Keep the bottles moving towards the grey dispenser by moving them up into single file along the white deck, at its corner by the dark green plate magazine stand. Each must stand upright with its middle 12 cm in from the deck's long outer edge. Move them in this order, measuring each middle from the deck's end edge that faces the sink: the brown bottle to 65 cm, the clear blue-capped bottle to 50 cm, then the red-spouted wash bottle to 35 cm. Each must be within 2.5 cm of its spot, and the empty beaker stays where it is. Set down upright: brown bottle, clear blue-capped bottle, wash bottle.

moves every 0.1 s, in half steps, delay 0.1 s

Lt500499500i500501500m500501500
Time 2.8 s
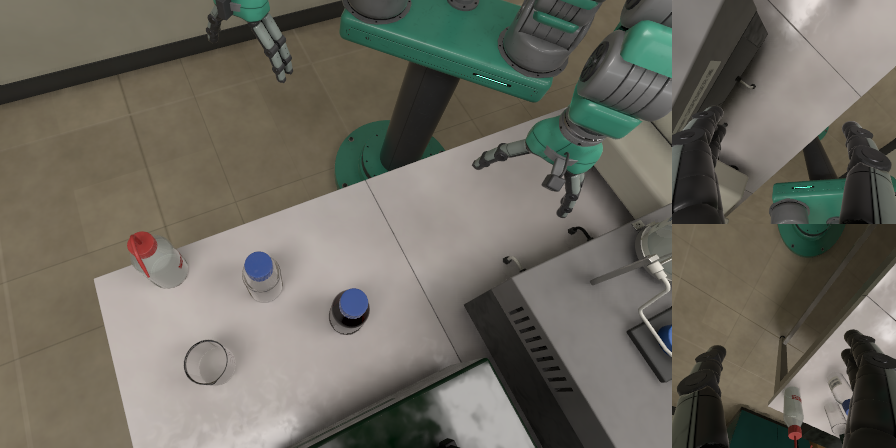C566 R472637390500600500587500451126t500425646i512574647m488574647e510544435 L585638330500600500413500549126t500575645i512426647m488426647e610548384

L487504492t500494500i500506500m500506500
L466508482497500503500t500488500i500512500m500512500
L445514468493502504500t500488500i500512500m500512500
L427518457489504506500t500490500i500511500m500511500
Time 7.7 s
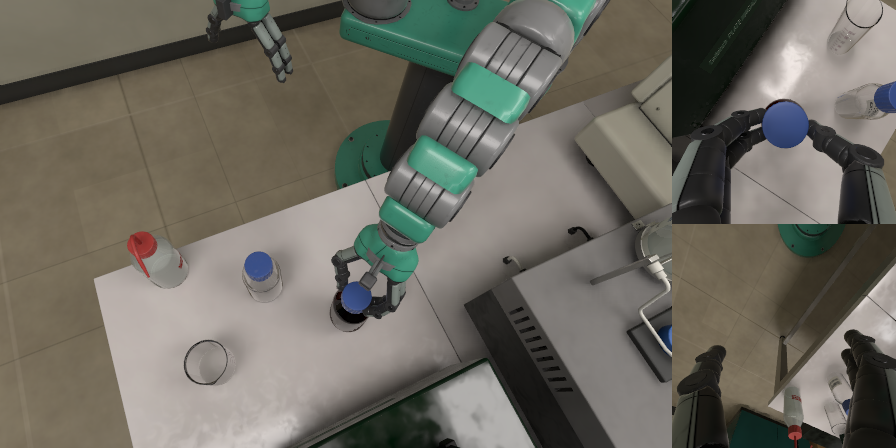C566 R472637390500600500587500451126t500425646i512574647m488574647e510544435 L520659288476591466419500559037t500530645i512475646m488476646e574581362

L513498519
L526500540
L541502564
L549498578
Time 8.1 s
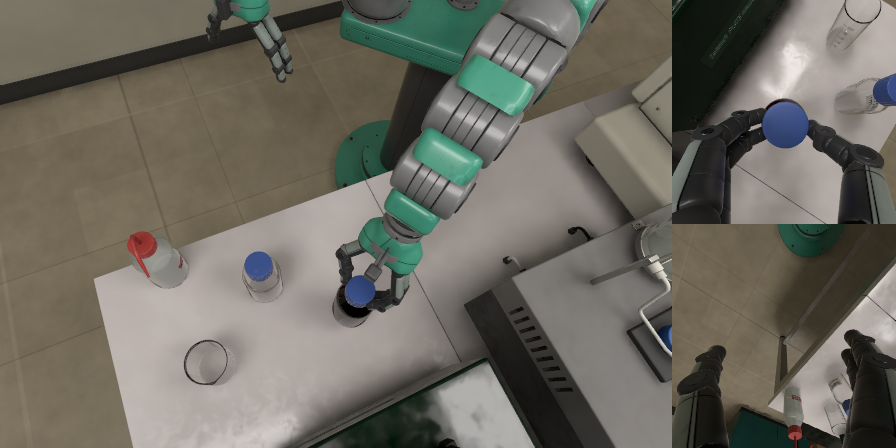C566 R472637390500600500587500451126t500425646i512574647m488574647e510544435 L524660294475591466419500559037t500530645i512475646m488476646e577575369

L556500587
L558498586
L556500587
L557502588
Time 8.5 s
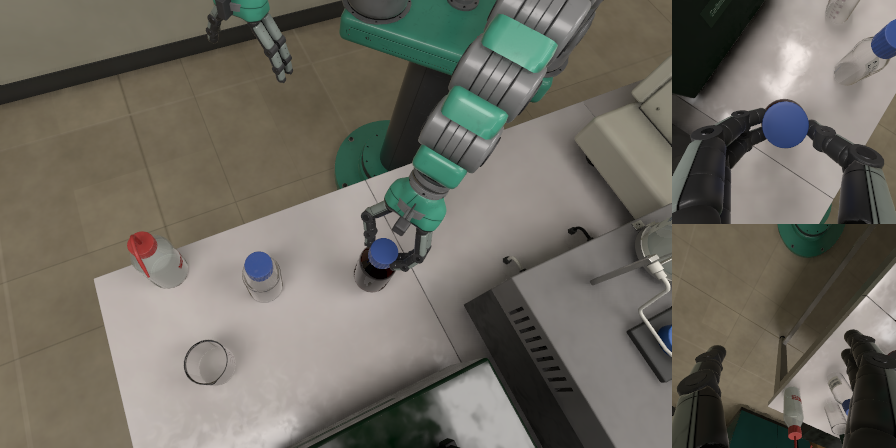C566 R472637390500600500587500451126t500425646i512574647m488574647e510544435 L535660312475590465419500559037t500530645i512475646m488476646e585564384

L556500587
L557502588
L556502587
L553502583
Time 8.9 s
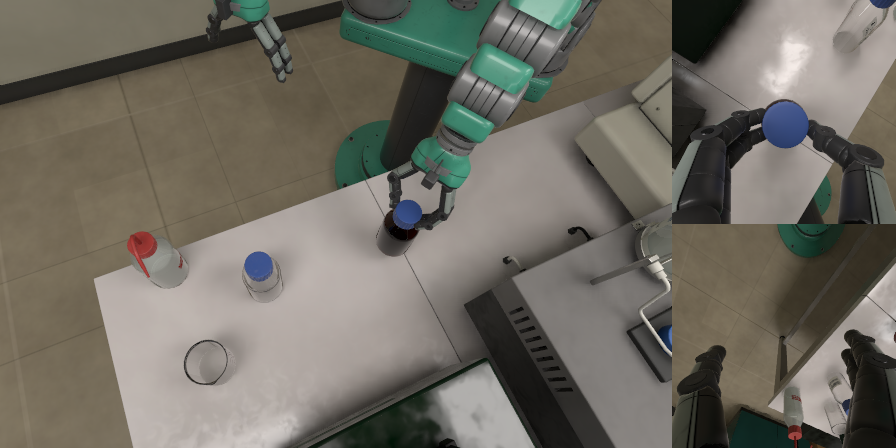C566 R472637390500600500587500451126t500425646i512574647m488574647e510544435 L546660329475590465419500559037t500530645i512475646m488476646e591559395

L543514566
L531526549
L517532526
L508532510
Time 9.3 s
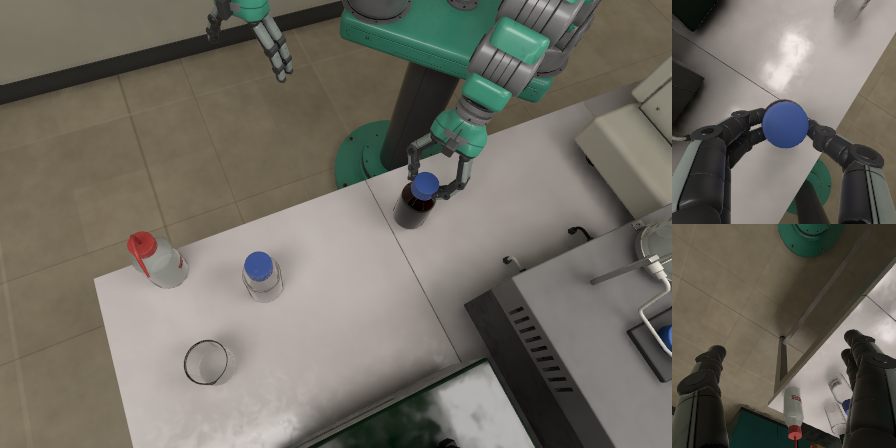C566 R472637390500600500587500451126t500425646i512574647m488574647e510544435 L555663343475590465419500559037t500530645i512475646m488476646e598556405

L501524502
L500516500
L500508500
hold
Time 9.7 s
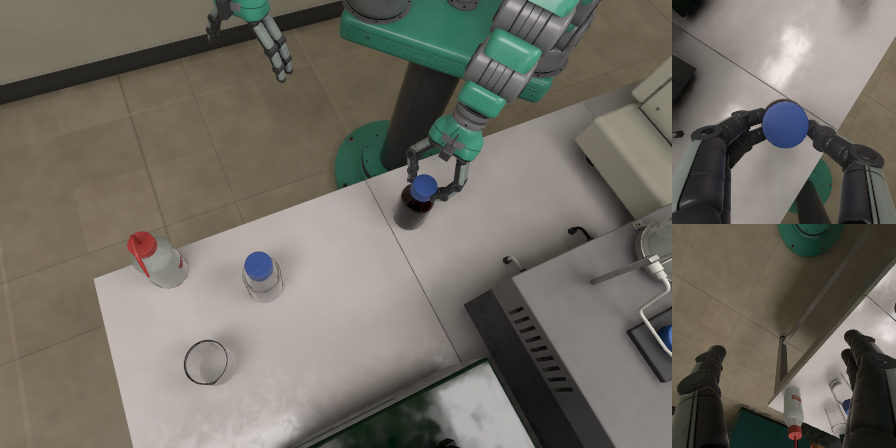C566 R472637390500600500587500451126t500425646i512574647m488574647e510544435 L556669344476591466419500559037t500530645i512475646m488476646e597559403

hold
L500500500t500482495i500515496m500514496
Lt500499500i500501500m500501500
Lt500501500i500499500m500499500
Lt500501500i500499500m500499500
Lt500501500i500498500m500498500
Lt500502500i500498500m500498500
Lt500507500i500491500m500490500
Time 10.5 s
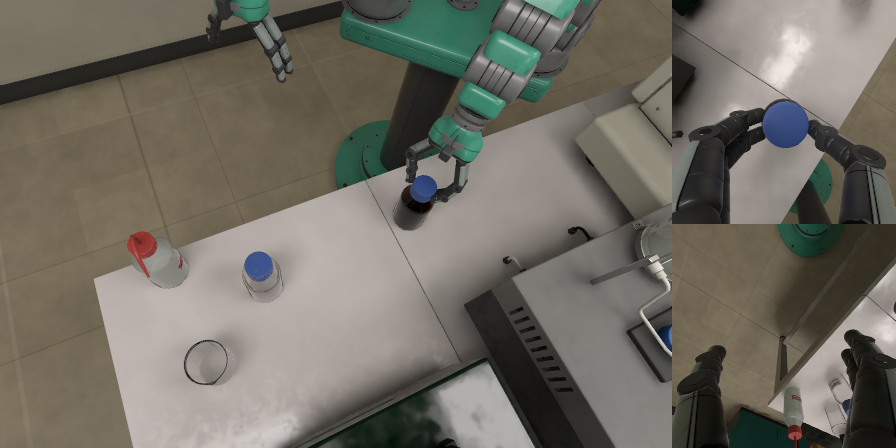C566 R472637390500600500587500451126t500425646i512574647m488574647e510544435 L556669344476591466419500559043t500533645i512473646m488473646e596559403

Lt500506500i500490500
Lt500503500i500492500m500493500
Lt500499500i500497500
hold
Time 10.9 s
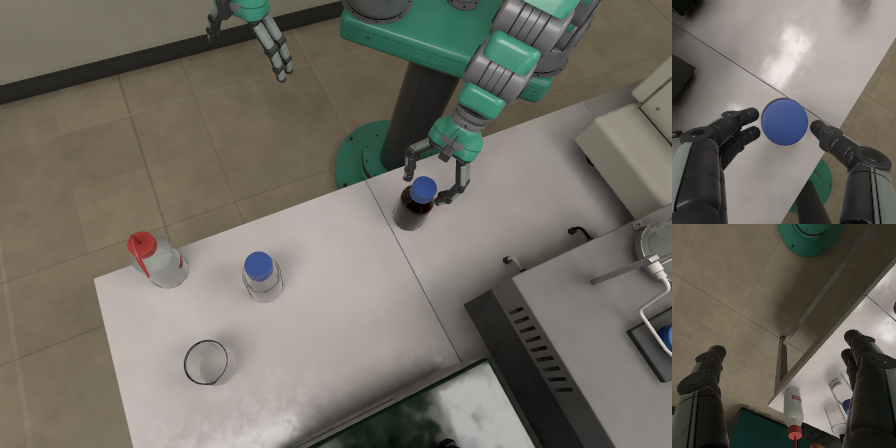C566 R472637390500600500587500451126t500425646i512574647m488574647e510544435 L556669344476591466419500559056t500537645i512463646m488464646e596559403

Li500501500
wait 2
R502504476498500501500t500505500i500495500m500495500 L504482505t500506500i500495500m500494500
R504510450496498501500t500511500i500489500m500489500 L508460512t500512500i500489500m500488500
R509516425494496502500t500512500i500489500m500489500 L513438519i500489500e535462535
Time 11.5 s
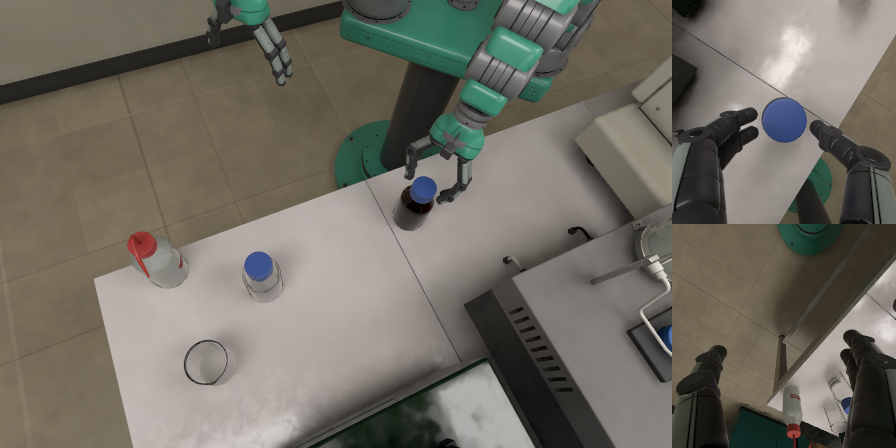C566 R472638385500600499587500451121t500430646i512568647m488568647e510546431 L557665346475591466419500559065t500542645i512460647m488460646e598557406

R510518410493494504500t500510499i500489499m500489499 L517424526m500492500e542456545
R511520401489494506500t500507500i500489500m500489500 L517418532e540454556
R512520399485492505500t500506500i500489500m500489500 L519424538
R512522399483492506500t500505500i500490500m500490500 L517434537
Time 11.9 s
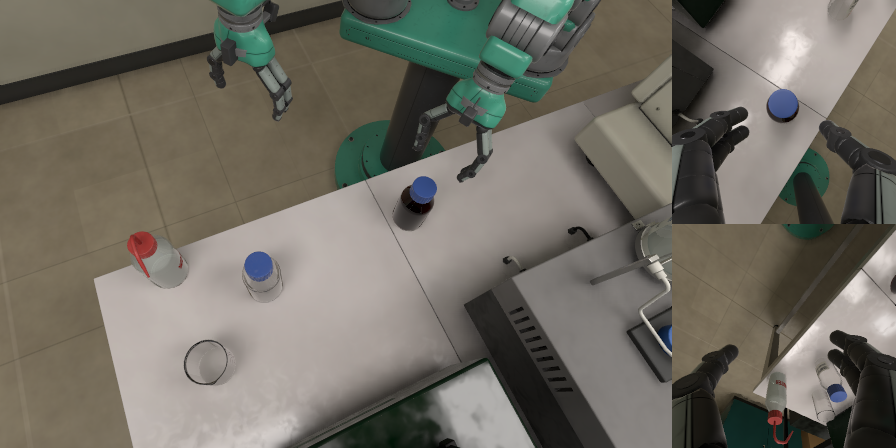C566 R474641367497600494589500455098t500440646i512556647m488556647e510550422 L560651351475590465419500559079t500549645i512453646m488452646e604550414

R511522399484492508500t500506500i500496500m500496500 L513448532
R512520397482490508500t500507500i500497500m500497500 L508464525
R512520397482490508500t500500501i500497500m500497500 L506474517
R512524399484492508500t500512501i500487500m500487500 L503486509
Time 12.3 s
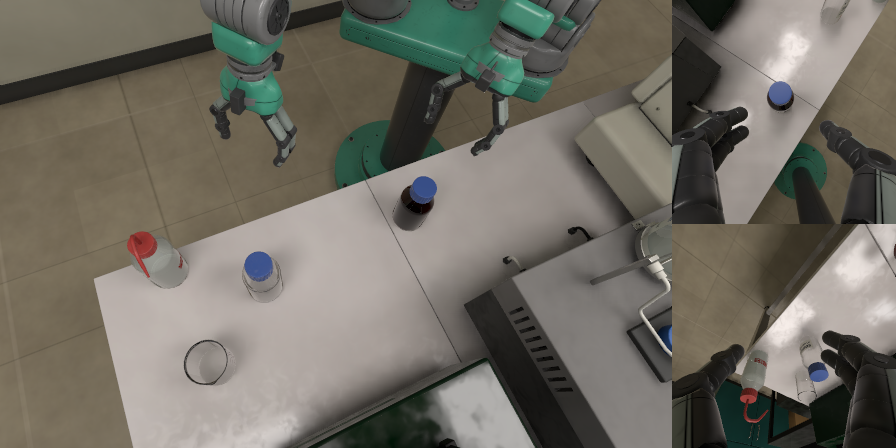C566 R477646343493598482592499462084t500448646i512549647m488549647e510558409 L562640358475590465419500559079t500549645i512453646m488452646e610543425

R512522397483492506500t500501500i500499500m500499500
R510518398483492506500t500506499i500497500m500497500
R509522402485492505500t500498499i500505500m500505500
R509516413487494504500
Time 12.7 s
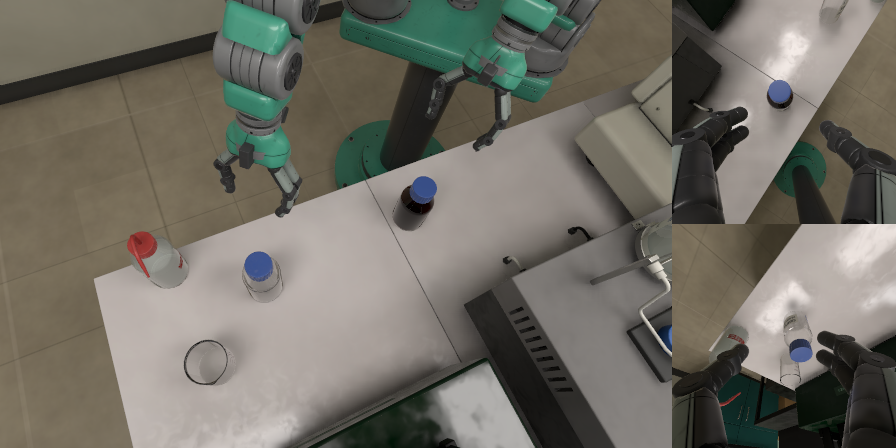C566 R479649324491596473594500466075t500452646i512544647m488544647e509565400 L562640358476591466419500559079t500549645i512453646m488452646e610543426

R508518430491496503500
R506512447i500502500m500502500
R504508463496498501500
R502506480
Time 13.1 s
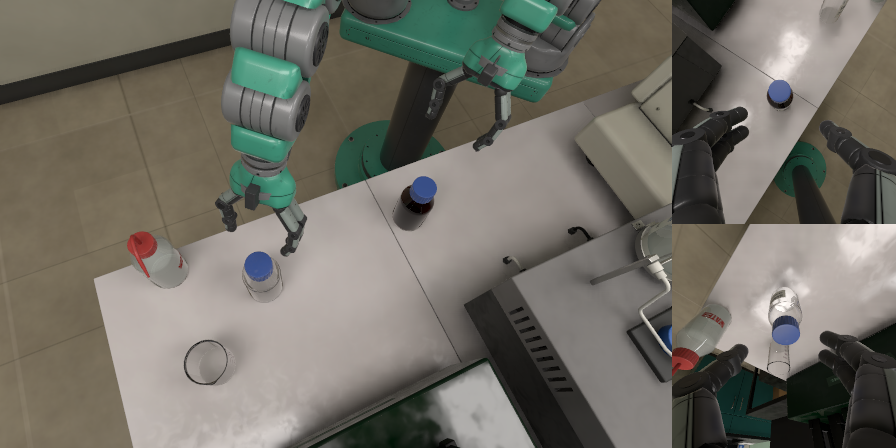C566 R481652309490594469595500469079t500451646i512547647m488547647e507575390 L562640358476591466419500559079t500549645i512453646m488452646e610543426

hold
hold
hold
hold
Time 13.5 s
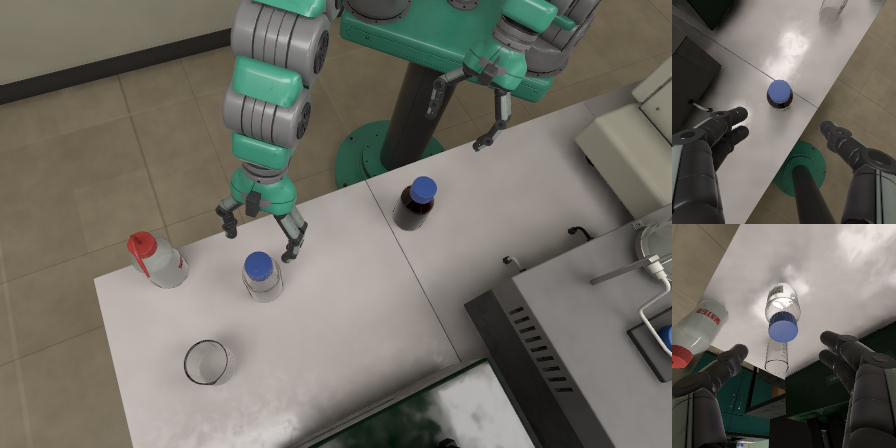C566 R481652308490594468595500469080t500451646i512548647m488548647e507575390 L562640358476591466419500559079t500549645i512453646m488452646e611543426

R498522494t500506500i500495500m500495500
R496548489i500490500m500490500
R495564485t500505500i500496500m500496500
R492562484i500495500m500495500
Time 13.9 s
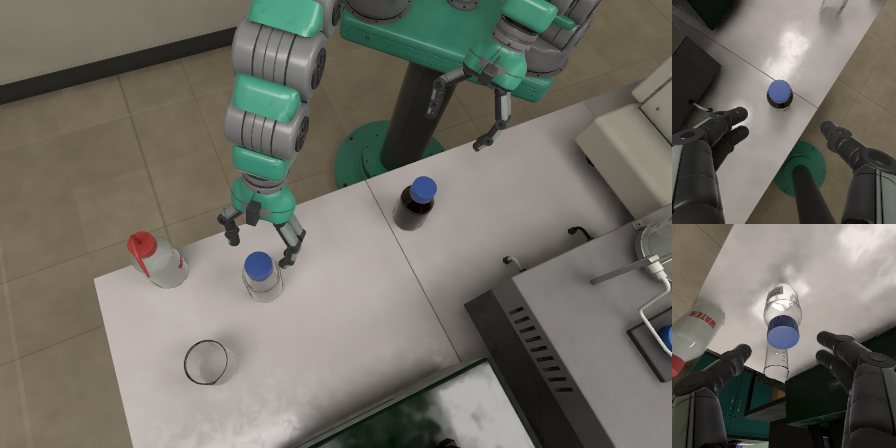C566 R480659307490594468595500469069t500455646i512542647m488542647e506578388 L562640358476591466419500559079t500549645i512453646m488452646e611543426

R493552485t500502500i500497500m500497500
R497538491t500504500
R501520496t500504500
Rt500507499i500494499m500494499
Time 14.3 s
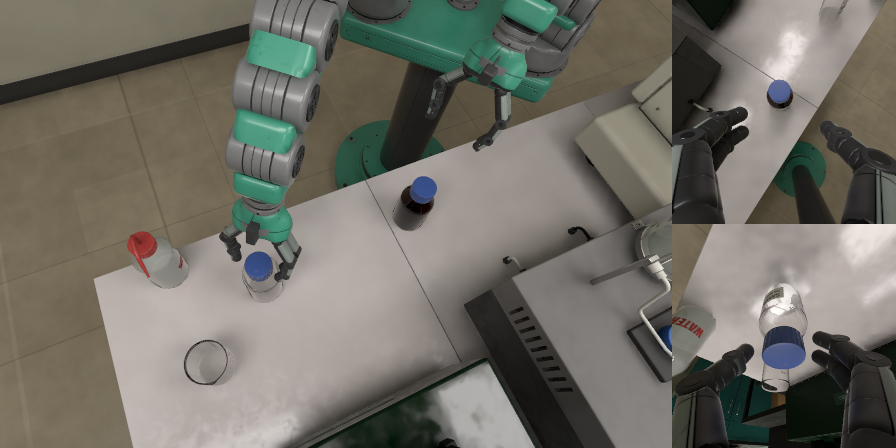C566 R479669304490594468595500469063t500458646i512539647m488539647e505585385 L562640358476591466419500559079t500549645i512453646m488452646e611543426

Rt500502500i500499500m500499500
Rt500506499i500495499m500495499
Rt500517497i500487498m500487498
Rt500505500i500495500m500495500
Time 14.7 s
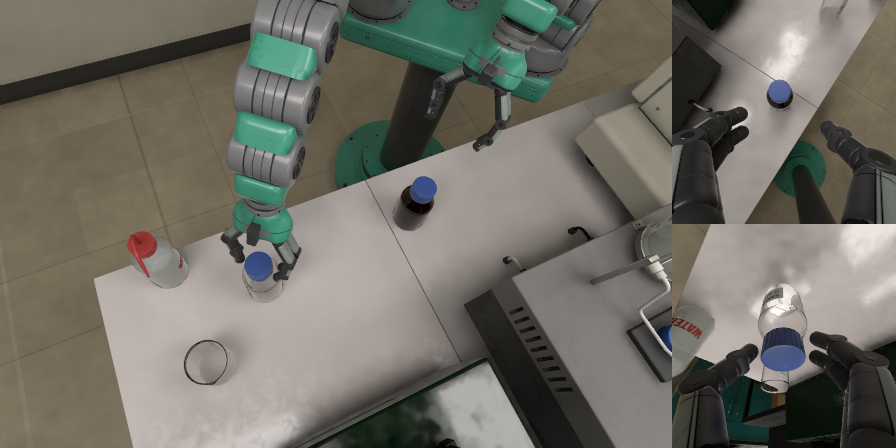C566 R479669304490594468595500469054t500464645i512535646m488535646e505585385 L562640358476591466419500559079t500549645i512453646m488452646e611543425

Rt500506501i500493501m500493501
Rt500496501i500491501m500502501
Rt500509498i500494499m500494499
Rt500523492i500486495m500484495
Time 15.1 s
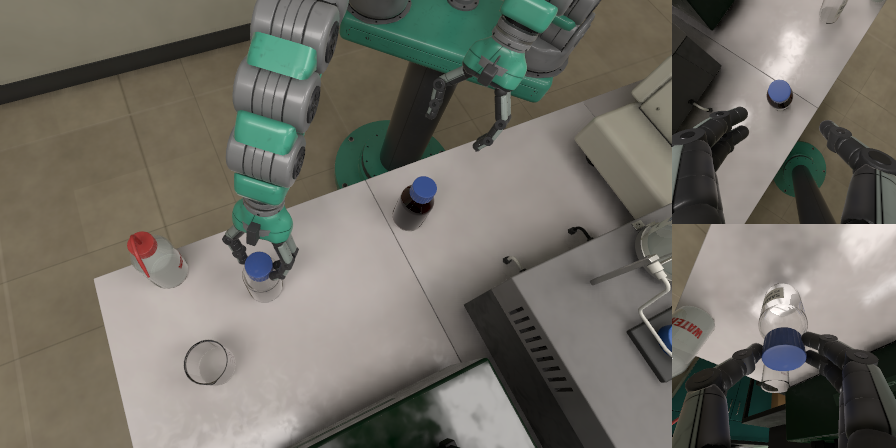C566 R479669304490594468595500469041t500469645i512525647m488529647e505585385 L562640358476591466419500559079t500549645i512453646m488452646e611543425

Rt500535485i500479491m500475491
R500498500t500533485i500477491m500475491
R500488500t500534485i500475491m500473491
R500476500
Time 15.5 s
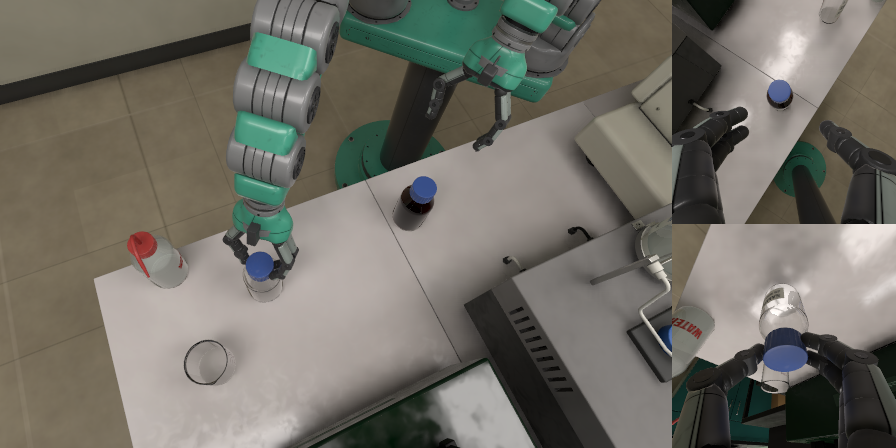C566 R479669304490594468595500469037t500473644i512525646m488528646e505585385 L562640358476591466419500559079t500549645i512453646m488452646e611543425

R500466500t500533486
R500460500
R498462501
R497470499
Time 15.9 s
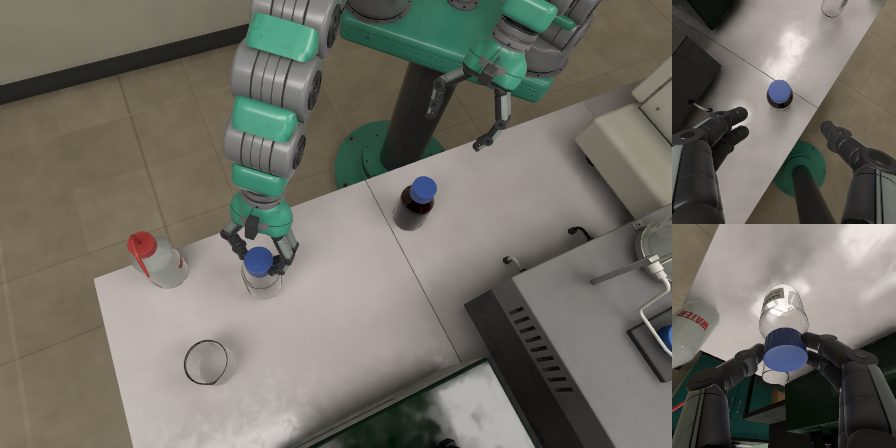C566 R479662304490594468595500469037t500473644i512526646m488528646e505582386 L562640358476591466419500559079t500549645i512453646m488452646e611543425

R500484500
hold
R501500502
hold
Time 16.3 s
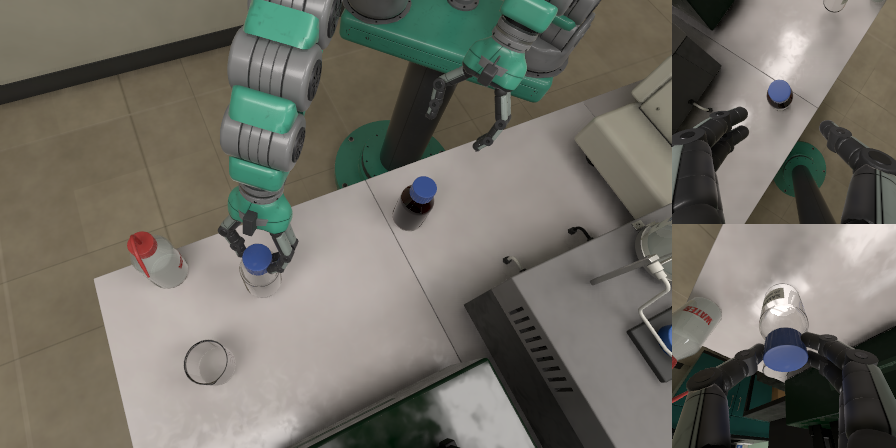C566 R479659304490594468595500469037t500473644i512526646m488528646e505581386 L562640358476591466419500559079t500549645i512453646m488452646e611543425

hold
hold
hold
hold
R522500514500498500500
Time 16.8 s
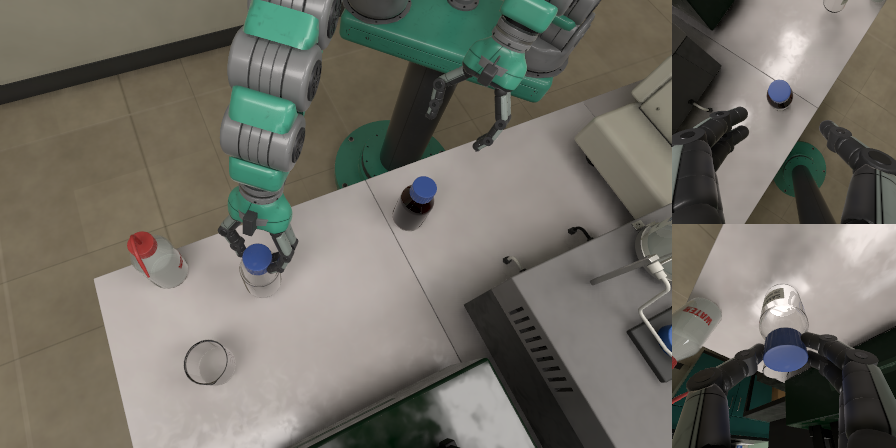C566 R479659304490594468595500469037t500473644i512526646m488528646e505581386 L562640358476591466419500559079t500549645i512453646m488452646e611543425

R547500528500496500500
R573498541500492500500
R586496549500488500500
R594500555500486500500
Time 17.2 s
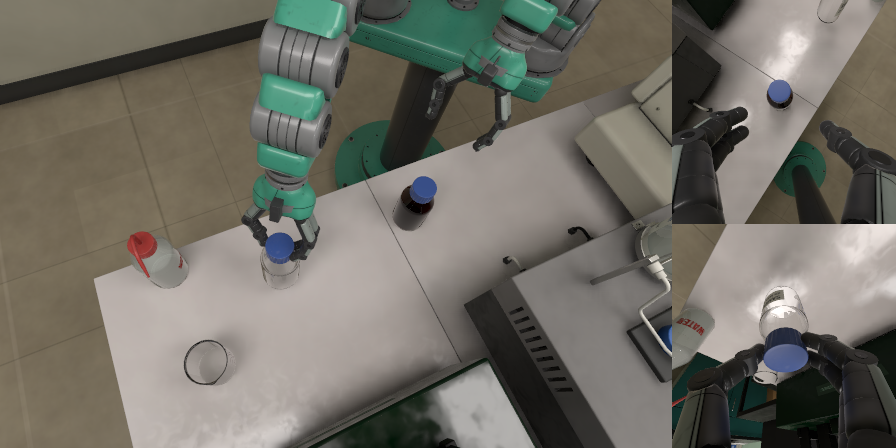C566 R490659311491594467596500473036t500473644i512526646m488528646e513575390 L562640358475591466419500559079t500549645i512453646m488452646e611543425

R597498556500486500500
R596500554503486501500e583472540
R594502553504486501500
R581512547502490499500
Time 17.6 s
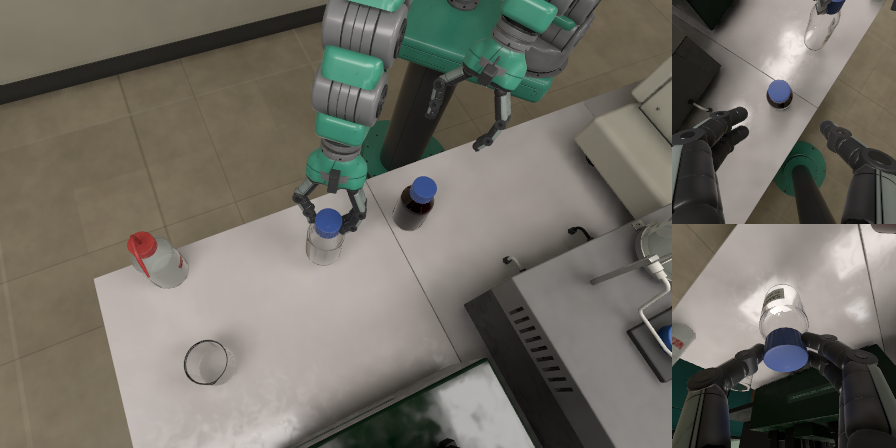C566 R510660323494594466599500483036t500473644i512526646m488529646e530567400 L562640358475591466419500559079t500549645i512453646m488452646e611543425

R565520535502492499500
R537532523
R515532508
R503528501t500532486i500474490m500472490
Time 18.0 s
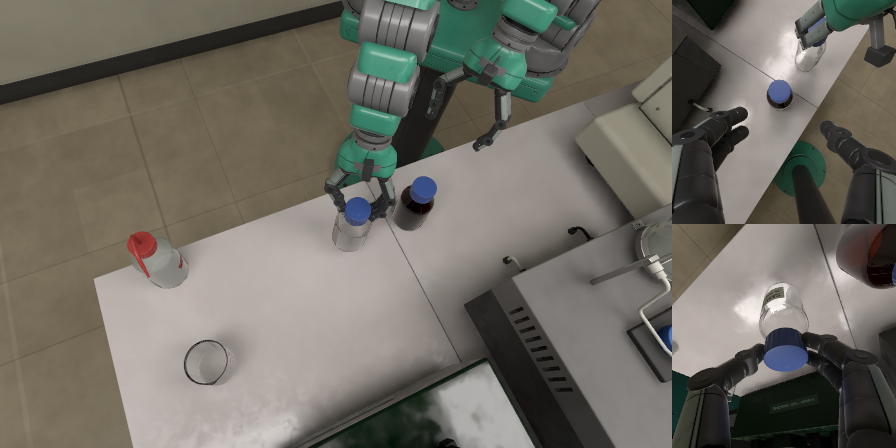C566 R522666330496594466599500488036t500473644i512526646m488529646e541567404 L562640358475591466419500559079t500549645i512453646m488452646e611543425

R502520499
R500510500
hold
R501500502
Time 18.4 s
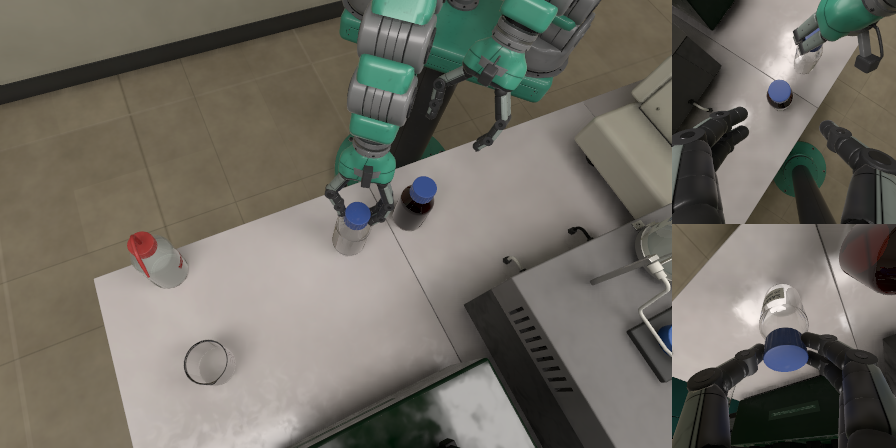C566 R522669330496594466599500488036t500473644i512526646m488528646e540568403 L562640358476591466419500559079t500549645i512453646m488452646e611543426

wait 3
Rt500517495i500486496m500485496
Rt500500501i500499500m500499500
Rt500499500i500501500m500501500
Rt500499499i500502500m500502500
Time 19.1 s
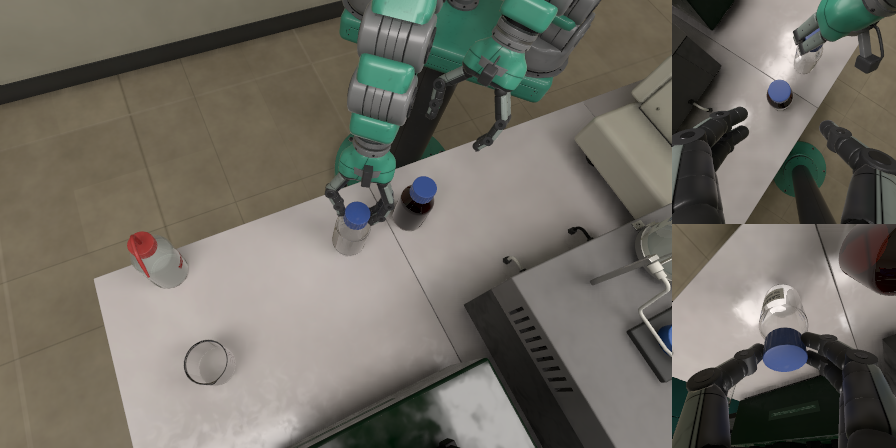C566 R522669330496594466599500488040t500471645i512527646m488529646e541568403 L562640358475591466419500559079t500549645i512453646m488452646e611543426

R500502500t500499499i500502500m500502500
Rt500499500i500503500m500503500
Rt500494500i500508500m500506500
Rt500492501m500505500
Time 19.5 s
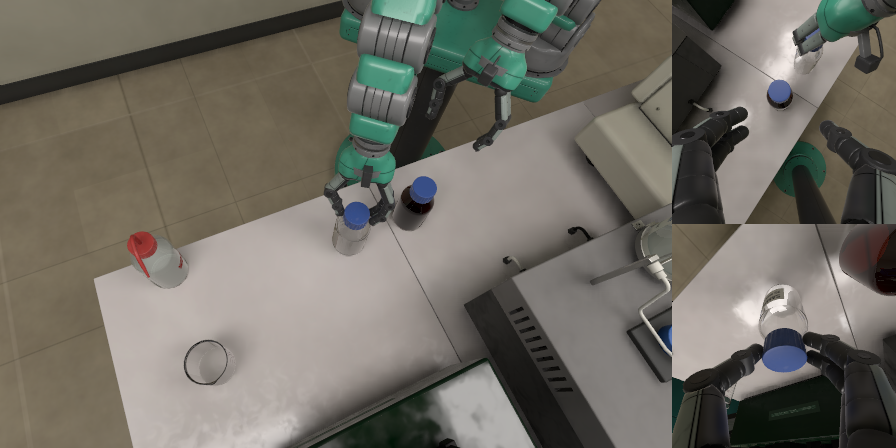C566 R522669330496594466599500488046t500468645i512530646m488533646e540568403 L562640358476591466419500559079t500549645i512453646m488452646e611543426

Rt500492501m500503500
Rt500496501
Rt500500501
Rt500501500
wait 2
R500476506t500495500i500506500m500506500
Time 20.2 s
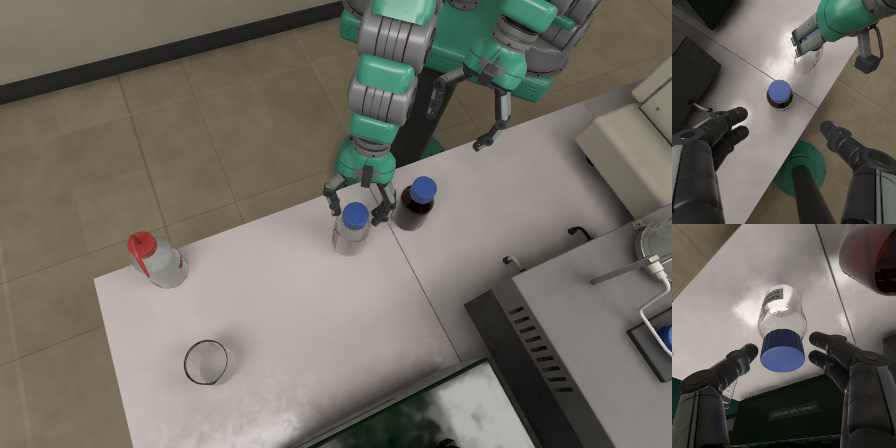C566 R522669330496594466599500488056t500462646i512535646m488535646e540568403 L562640358476591466419500559079t500549645i512453646m488452646e611543426

R500452513t500489500i500512500m500512500
R495432516t500489500i500512500m500512500
R484428516498500501500
R454446507497502499500
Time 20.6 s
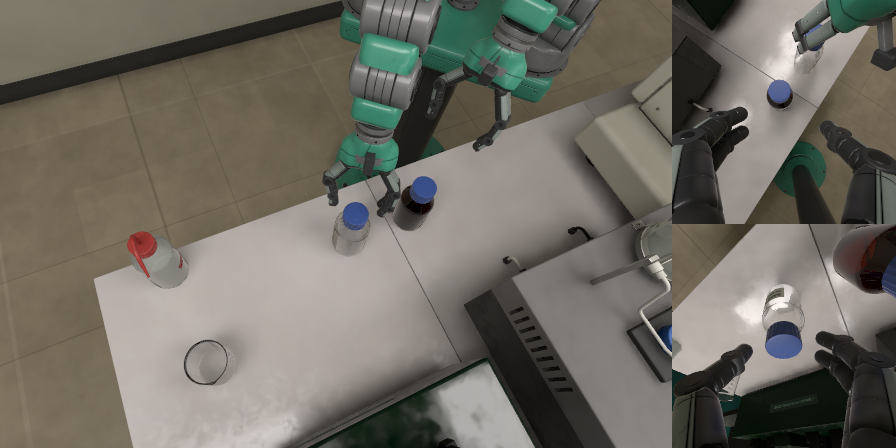C566 R521658332495594466599500488076t500453646i512546646m488546647e540561410 L562640358475591466419500559079t500549645i512453646m488452646e611543425

R422470494497502499500
R403484486496502501500
R397486482494502502500e430504492
R395488482492502503500e429506494
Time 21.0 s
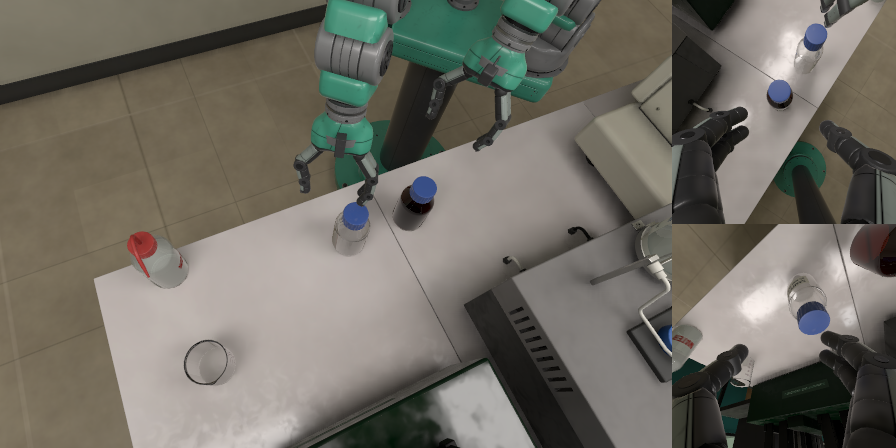C566 R507652332495593464599500487080t500451646i512548646m488548646e530559410 L562640358475591466419500559079t500549645i512453646m488452646e611543425

R394488485492502503500e425508498
R396488484492504503500
R396488484492504501500
R396490484492504501500
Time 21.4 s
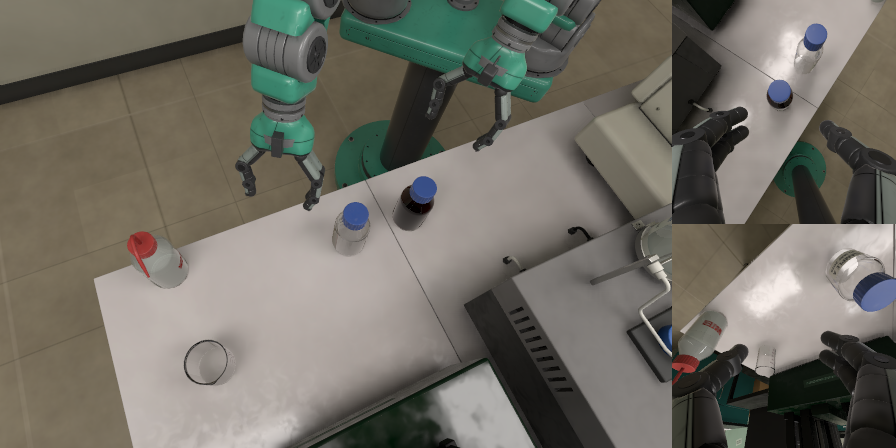C566 R482649327494591460599500485080t500451646i512548646m488548646e510561408 L562640358475591466419500559079t500549645i512453646m488452646e611543426

R396490486491502503500
R396488484491502503500
R396490484492502503500
R396492484492504503500
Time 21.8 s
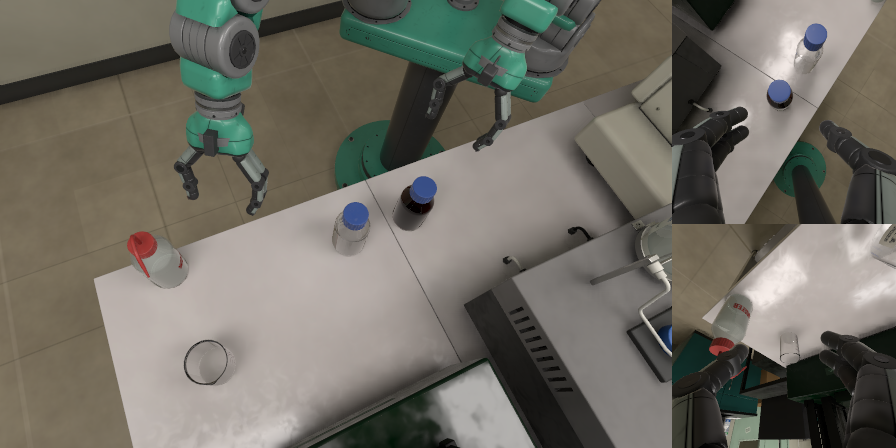C566 R460647324493589455599500483080t500451646i512548646m488548646e493565407 L562640358475591466419500559079t500549645i512453646m488452646e611543426

R398486484
R411492488494502502500
R427492489
R444494491
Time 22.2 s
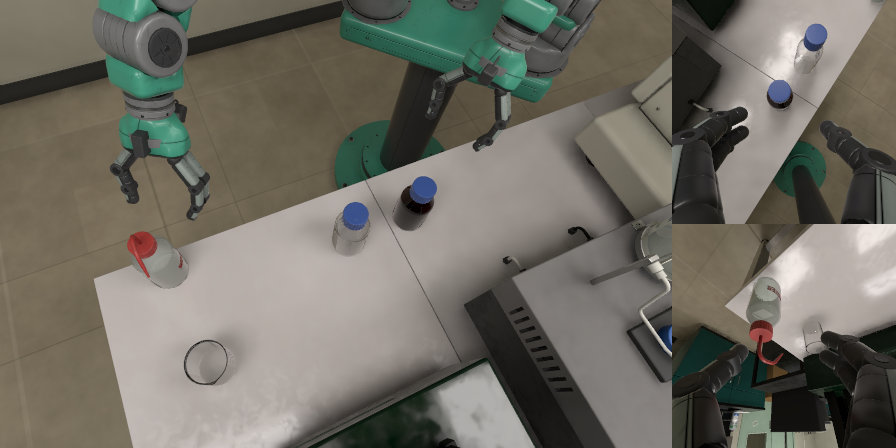C566 R440645321491587452598500481080t500451646i512548646m488548646e478571406 L562640358475591466419500559079t500549645i512453646m488452646e611543426

R462498494
R482498498
hold
R500498500
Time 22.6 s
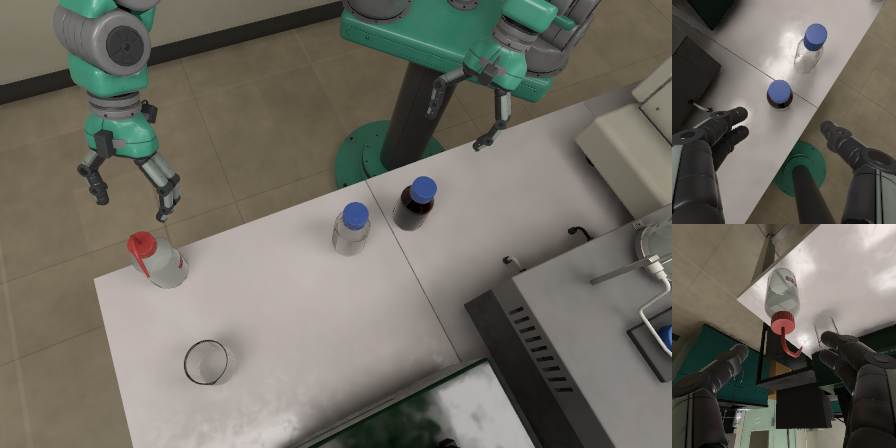C566 R433644319491587452598500481080t500451646i512548646m488548646e475574405 L562640358475591466419500559079t500549645i512453646m488452646e611543426

hold
hold
hold
R499518492
R499536484t500504500i500497500m500497500
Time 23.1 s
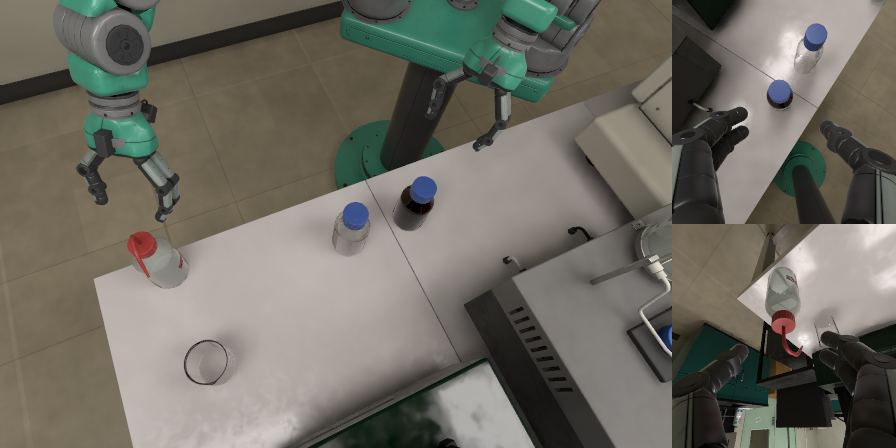C566 R433645319491587451598500481080t500451646i512548646m488548646e475574404 L562640358476591466419500559079t500549645i512453646m488452646e611543426

R496556476t500509500i500491500m500491500
R495564472498500501500t500503500i500498500m500498500
R495562472t500509499i500493500m500494500
R497548478t500501500i500498500m500498500
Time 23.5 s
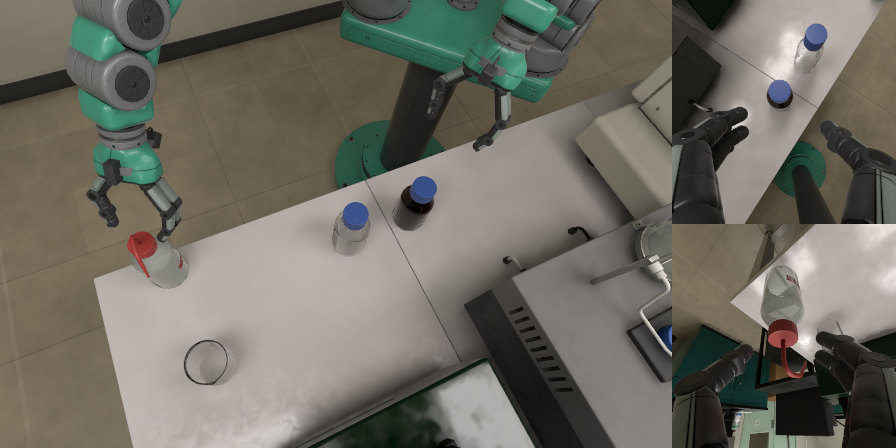C566 R432657313491587451598500481069t500457646i512543646m488543647e472583399 L562640358476591466419500559079t500549645i512453646m488452646e611543426

R497536484t500504500i500495500m500495500
R499528490t500504500i500495500m500495500
R500516494i500495500m500495500
Rt500511498i500492499m500492499
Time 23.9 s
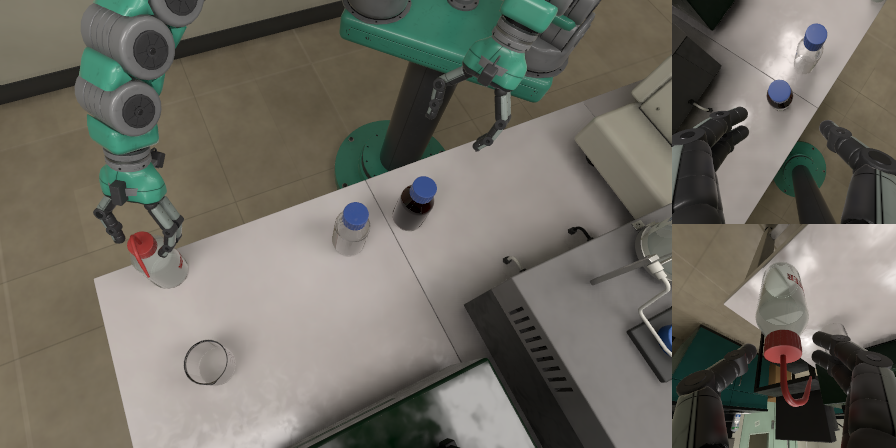C566 R431663311491587451598500481058t500462645i512537646m488538647e472587397 L562640358476591466419500559079t500549645i512453646m488452646e611543426

Rt500521495i500484497m500483497
Rt500503500i500497500m500497500
Ri500495501m500495501
Rt500502501i500498501m500497501
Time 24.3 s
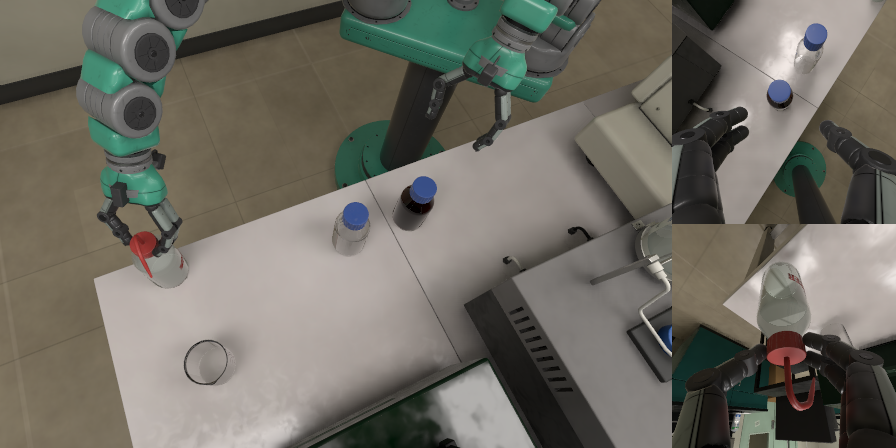C566 R431663311490587451598500481042t500470644i512529646m488530646e472587397 L562640358476591466419500559079t500549645i512453646m488452646e611543426

Rt500520495i500486497m500486497
Rt500532488i500478493m500478493
Rt500531486i500477492m500475491
Rt500532485i500474491m500472490
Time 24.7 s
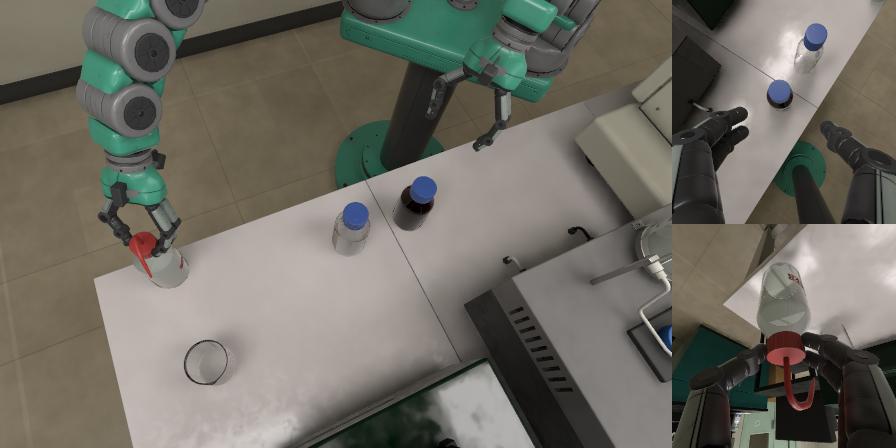C566 R431663311490587451598500481033t500476644i512525646m488527646e472587397 L562640358476591466419500559079t500549645i512453646m488452646e611543426

R500498500
R500490500
R500476500
R500464500
R501460502
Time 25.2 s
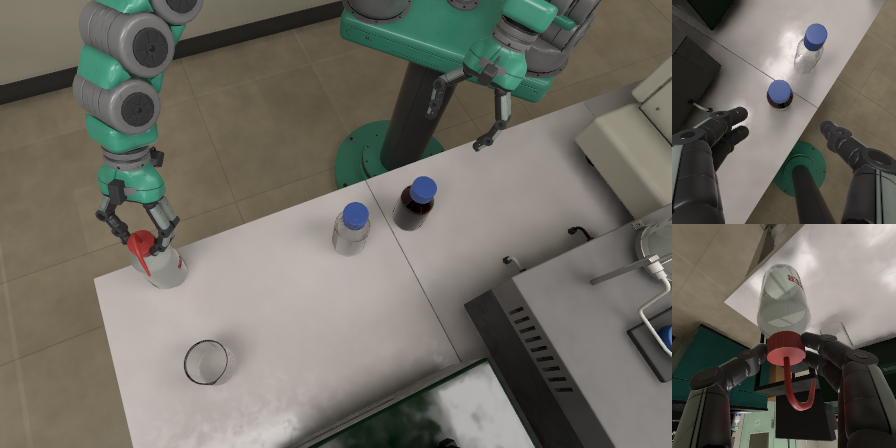C566 R431659311490587451598500481033t500476644i512525646m488526646e472586397 L562640358476591466419500559079t500549645i512453646m488452646e611543426

R501462502
R498468501
R497482499
hold
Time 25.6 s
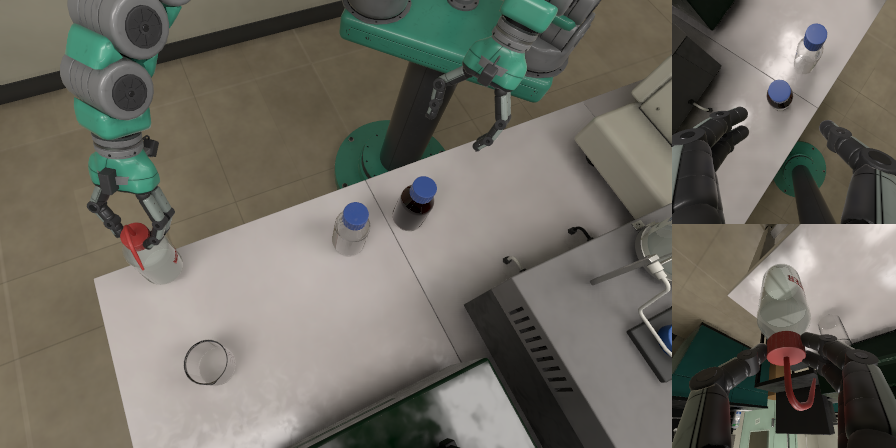C566 R431653311490587451598500481033t500476644i512525646m488526646e472583398 L562640358476591466419500559079t500549645i512453646m488452646e611543426

hold
hold
R526498502
R552498504
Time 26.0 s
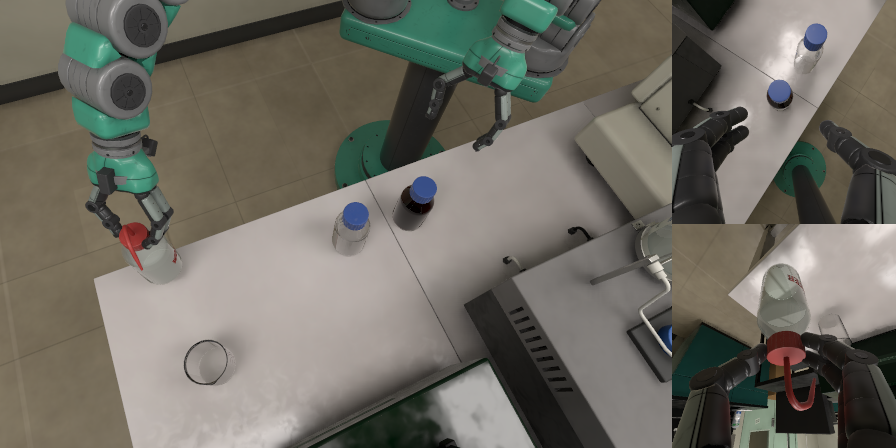C566 R431653311490587451598500481033t500476644i512525646m488526646e472583398 L562640358476591466419500559079t500549645i512453646m488452646e611543426

R578498507
R592498511
R602500510
R602496510
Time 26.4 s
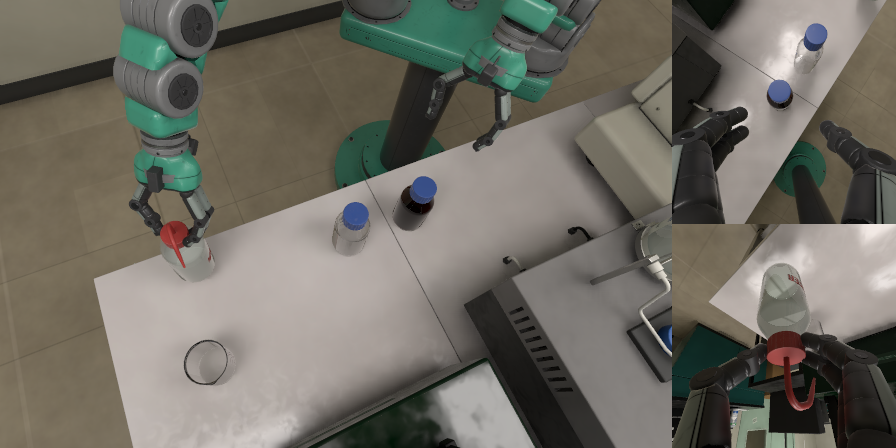C566 R451654313490586450598501481033t500476644i512525646m488526646e488574400 L562640358476591466419500559079t500549645i512453646m488452646e611543425

R604502509
R604500509
R602500510
R598504509
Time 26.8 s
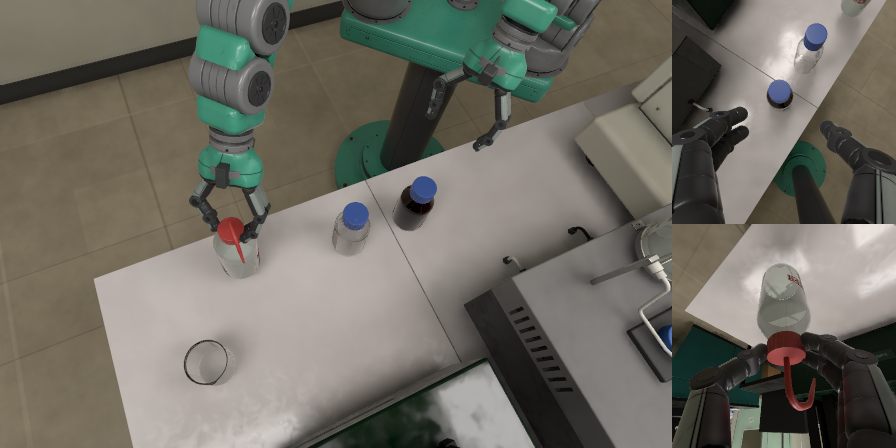C566 R473655315490586450598501481033t500476644i512525646m488526646e505568402 L562640358476591466419500559079t500549645i512453646m488452646e610543425

R582510506
R559526506e549506494
R530532502
R511530501
